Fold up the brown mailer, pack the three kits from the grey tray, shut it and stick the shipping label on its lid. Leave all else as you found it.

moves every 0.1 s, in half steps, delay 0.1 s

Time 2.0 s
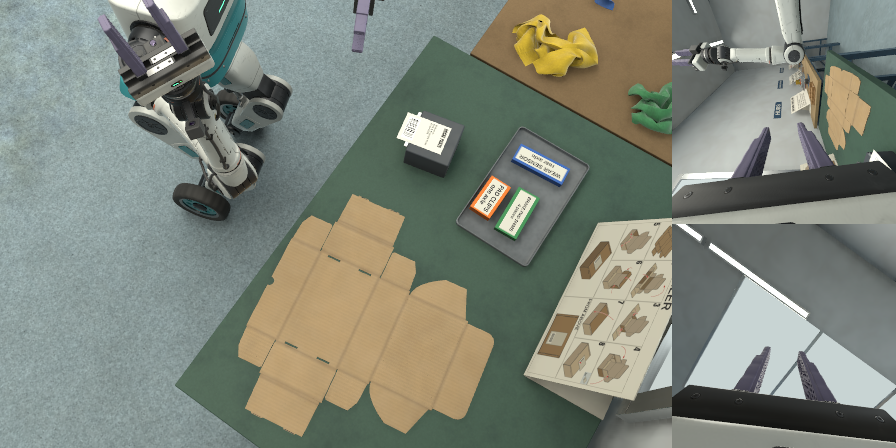C571 R442676391497400507587501549050e443819381 L517807457495492400476597494050e503816597

R609534679421498546500e419470447 L554490487502468595500
R610564668424500550500e427460457 L546502490505468594500
R605594655425500552500 L536514494506470590500
R600620636428502556500 L522526499507470588500
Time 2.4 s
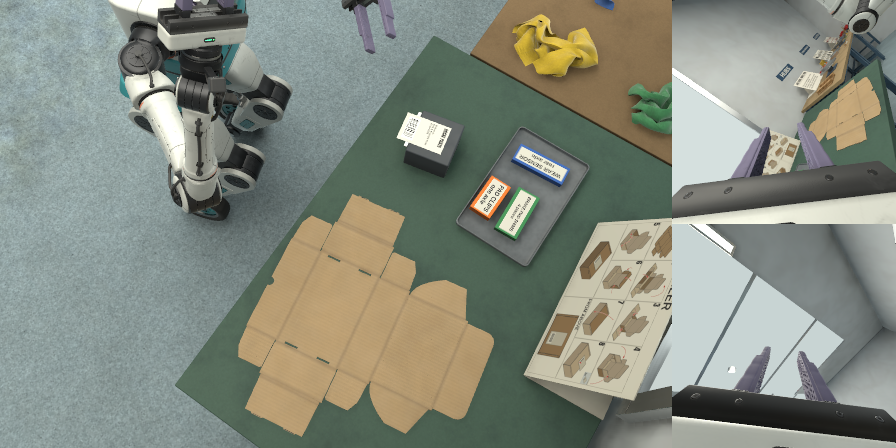C571 R463686424525420554579549537050e431813374 L527807454519500402426565485050e504812595

R593644617429504556500 L509536504511468585500
R584666598432506560500e457454488 L497544512514468583500
R574684576434510561500e462452492 L485550520516468577500
R560696557434512561500e477454498 L474554530521466571500
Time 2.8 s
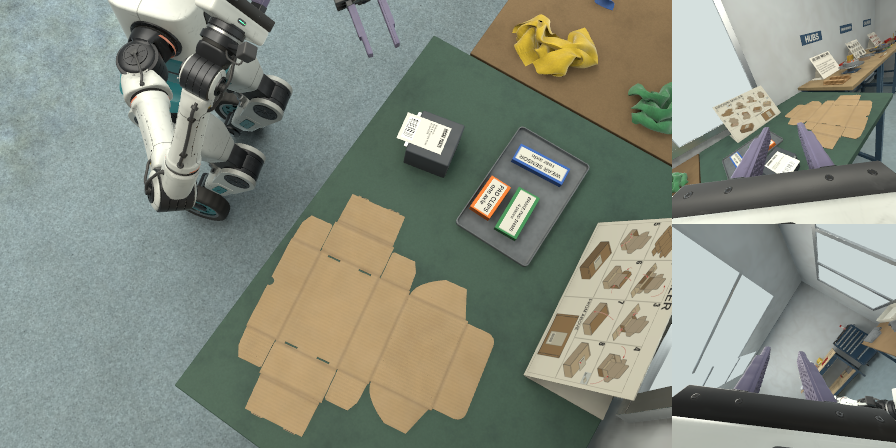C571 R482719449551473582548588499050e421804370 L528815456534525410406510467050e505806592

R548706541434514561500e494462504 L464558543526464566500
R534714526433516558500e508466508 L459554558531462559500
R517716512430518555500e517466512 L454552576534462552500
R501716498427520553500e528464517 L447546590539460546500
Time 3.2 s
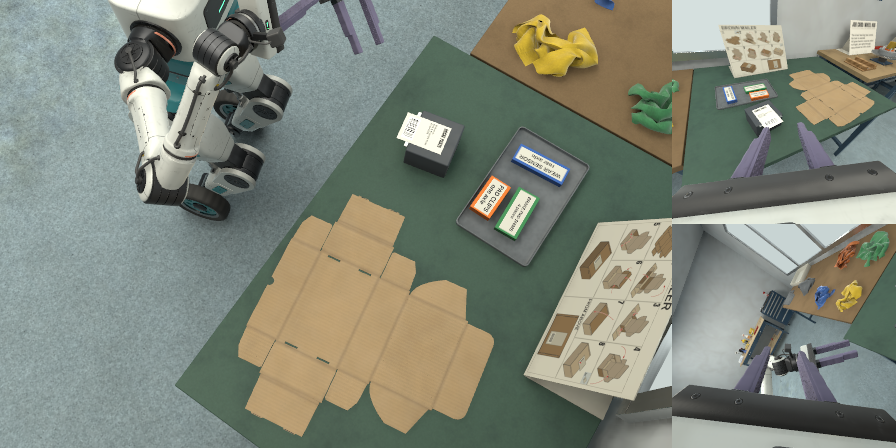C571 R492765457557538573505587451050e419796371 L519827467537559429423477441050e506799589

R486712483423520547500e534462522 L446536607542458538500
R470706469419516541500e542466525 L446524623545458531500
R453692453413512534500e545458533 L448510634547458523500
R441674439409506528500e551460538 L448496643548460519500
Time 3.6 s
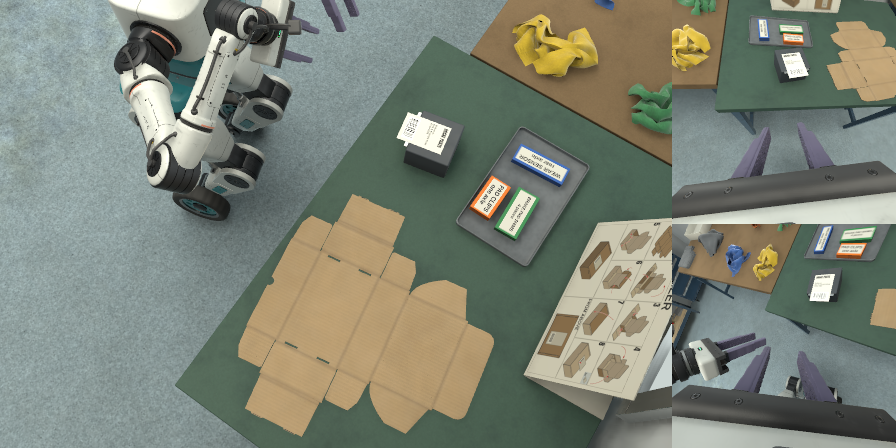C571 R487811453543586527473541413050e425789375 L507834492535586464452483414050e504788588

R449624447430502520500 L461490614538470512500
R474554474467500510500 L483494554519486506500
R494512493492500503500
hold
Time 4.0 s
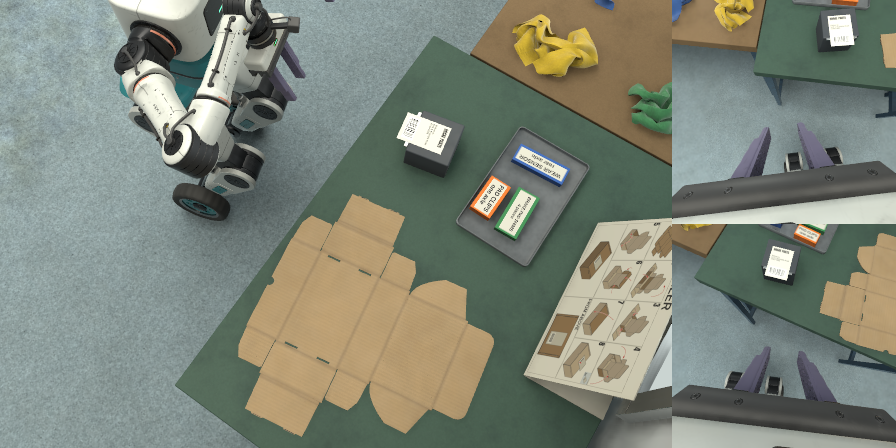C571 R479833444533594489469500405050e434783381 L501833511533594489469500405050e500781589

hold
hold
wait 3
B500500498
B500500494
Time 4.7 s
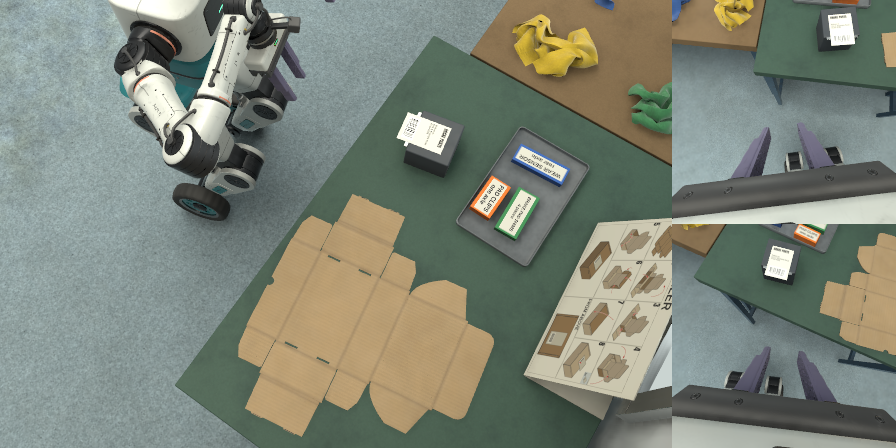C571 R479833444533594489469500405050e434783381 L501833510532594489468500405050e501781589

B500500487
B500500480
B500500473
B500500467
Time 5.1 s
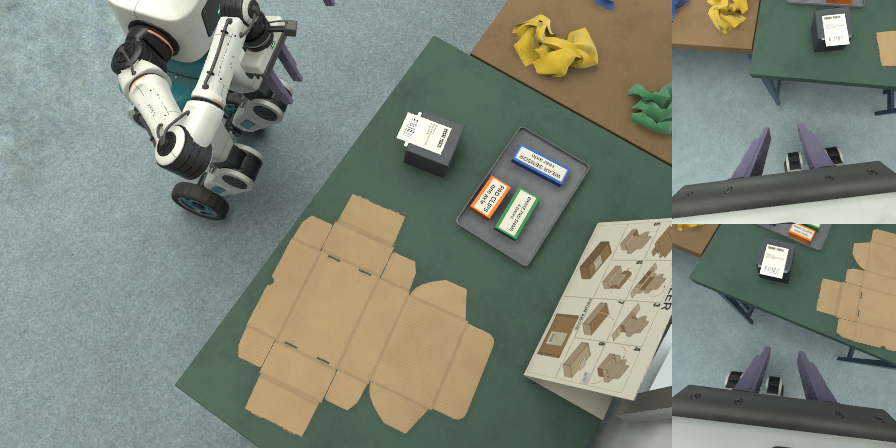C571 R476833440532594488464500407050e427783379 L501833506532594488464500407050e505781583

B500500460
B500500454
R498502499 B500500449
B500500444
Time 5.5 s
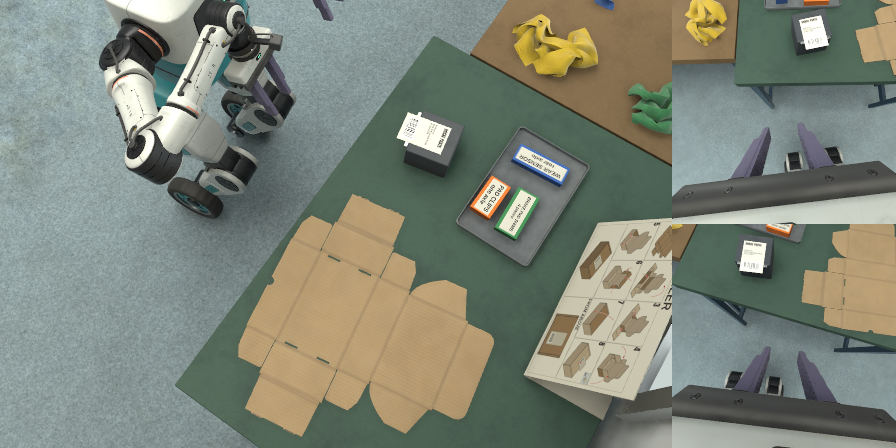C571 R469833433531594484454500411050e414783378 L501833495530594484454500411050e512781573

B500500439
B500500434
L499500497 B500500430
B500500426
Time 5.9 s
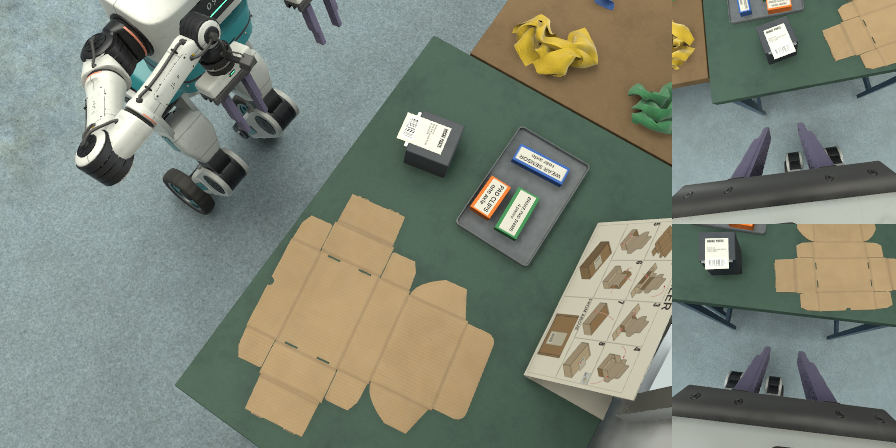C571 R454833422527594479439500421050e391783378 L497833478527594479438500421050e523781552

B500500423
B500500421
B500500420
B500500418
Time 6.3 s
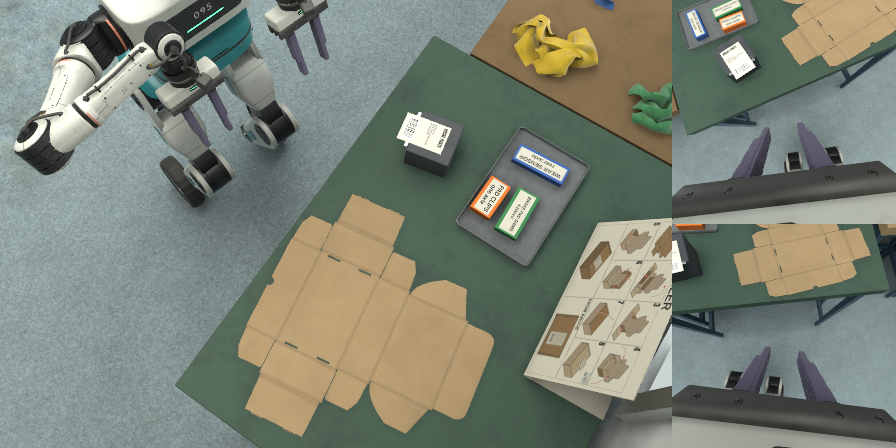C571 R433833413522594473422500438050e361784385 L488833456521594473422500438050e530781522

B500500417
B500500417
B500500417
B500500418
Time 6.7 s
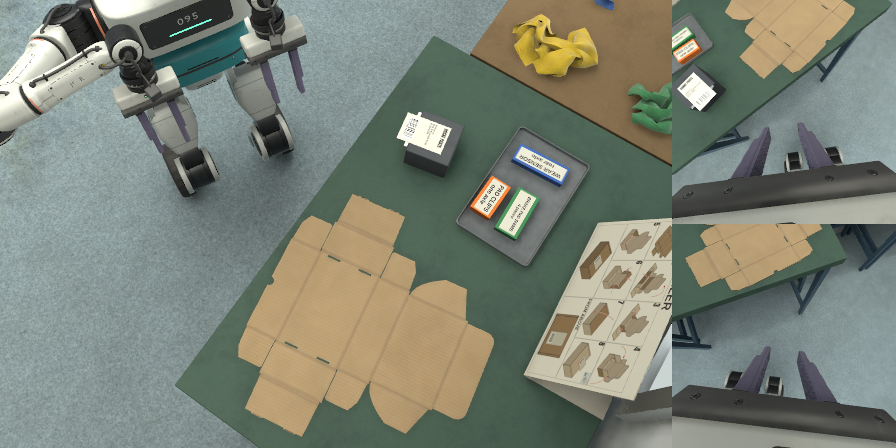C571 R406833409513594468407500462050e326784405 L471833435513594468407500462050e529781482

B500500420
B500500422
B500500425
B500500428
